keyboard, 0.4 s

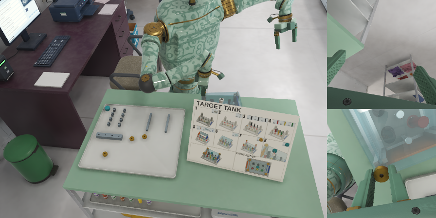R 136 940 989, 0 100 1, -23 1 -97, 23. L 602 825 1210, 19 92 -34, 87 0 49, 110. Base. Camera 1056, -6 73 68, 100 8 0

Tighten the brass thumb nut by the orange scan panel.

R> e46 x22
